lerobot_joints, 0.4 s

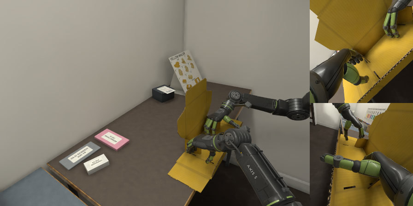R joints 21 27 -14 85 78 -69 -42, 493 -150 812, -4 41 -91, 61 73 30, 50, tips 115 8 66, 22 67 126, 4 80 126, -13 81 121, -33 58 110. L joints 33 22 -46 101 20 -64 25, 526 45 839, 17 -7 -98, -88 44 -18, 55, tips 15 -12 124, 21 -82 125, 4 -82 125, -13 -83 122, -28 -85 109. Torso joints 425. Base. Camera 422 644 1396, 41 -79 -46, -90 -44 -4
{"right_j1.pos": 20.9, "right_j2.pos": 26.5, "right_j3.pos": -14.0, "right_j4.pos": 84.7, "right_j5.pos": 78.2, "right_j6.pos": -68.5, "right_j7.pos": -42.2, "right_grip.pos": 52, "right_thumb_x.pos": 115.4, "right_thumb_y.pos": 8.0, "right_thumb_z.pos": 66.1, "right_index_x.pos": 21.5, "right_index_y.pos": 66.5, "right_index_z.pos": 125.8, "right_middle_x.pos": 4.1, "right_middle_y.pos": 80.2, "right_middle_z.pos": 125.7, "right_ring_x.pos": -12.6, "right_ring_y.pos": 80.6, "right_ring_z.pos": 121.2, "right_little_x.pos": -33.3, "right_little_y.pos": 57.9, "right_little_z.pos": 109.7, "left_j1.pos": 33.1, "left_j2.pos": 22.1, "left_j3.pos": -46.4, "left_j4.pos": 101.2, "left_j5.pos": 20.2, "left_j6.pos": -63.9, "left_j7.pos": 24.9, "left_grip.pos": 57, "left_thumb_x.pos": 15.1, "left_thumb_y.pos": -11.7, "left_thumb_z.pos": 124.4, "left_index_x.pos": 20.9, "left_index_y.pos": -81.8, "left_index_z.pos": 125.3, "left_middle_x.pos": 3.8, "left_middle_y.pos": -81.8, "left_middle_z.pos": 125.3, "left_ring_x.pos": -12.7, "left_ring_y.pos": -82.8, "left_ring_z.pos": 121.8, "left_little_x.pos": -27.5, "left_little_y.pos": -84.5, "left_little_z.pos": 109.2, "t1.pos": 424.5, "forward.pos": 0.0, "left.pos": 0.0, "turn_left.pos": 0.0}

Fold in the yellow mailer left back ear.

{"right_j1.pos": 19.8, "right_j2.pos": 26.1, "right_j3.pos": -13.8, "right_j4.pos": 83.8, "right_j5.pos": 78.1, "right_j6.pos": -67.3, "right_j7.pos": -44.2, "right_grip.pos": 54, "right_thumb_x.pos": 107.0, "right_thumb_y.pos": 7.2, "right_thumb_z.pos": 81.3, "right_index_x.pos": 21.3, "right_index_y.pos": 66.7, "right_index_z.pos": 125.1, "right_middle_x.pos": 4.1, "right_middle_y.pos": 80.4, "right_middle_z.pos": 125.0, "right_ring_x.pos": -12.6, "right_ring_y.pos": 80.5, "right_ring_z.pos": 121.2, "right_little_x.pos": -34.6, "right_little_y.pos": 56.2, "right_little_z.pos": 109.4, "left_j1.pos": 32.4, "left_j2.pos": 9.8, "left_j3.pos": -51.1, "left_j4.pos": 95.5, "left_j5.pos": -3.0, "left_j6.pos": -67.5, "left_j7.pos": 35.7, "left_grip.pos": 57, "left_thumb_x.pos": 15.2, "left_thumb_y.pos": -11.5, "left_thumb_z.pos": 124.4, "left_index_x.pos": 21.2, "left_index_y.pos": -81.8, "left_index_z.pos": 125.3, "left_middle_x.pos": 3.8, "left_middle_y.pos": -81.9, "left_middle_z.pos": 126.0, "left_ring_x.pos": -12.7, "left_ring_y.pos": -82.6, "left_ring_z.pos": 121.8, "left_little_x.pos": -27.2, "left_little_y.pos": -85.3, "left_little_z.pos": 109.0, "t1.pos": 424.2, "forward.pos": -0.1, "left.pos": 0.1, "turn_left.pos": 0.0}
